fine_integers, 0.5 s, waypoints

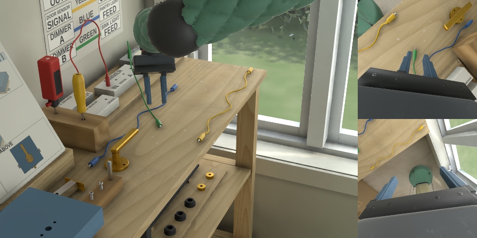R 637 -67 341, 0 0 -100, 0 -100 0, 110. L 761 324 74, -39 34 -86, 62 78 3, 30. Camera -253 1356 795, 59 -65 -48, -75 -66 -2
63661,-6725,34105,31402,-20,-21,11000,76066,32391,7438,-8543,-24849,-2756,2961

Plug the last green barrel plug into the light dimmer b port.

63722,-6740,34071,31402,-14,-29,11000,75270,33169,4924,-7177,-25401,-1914,2961
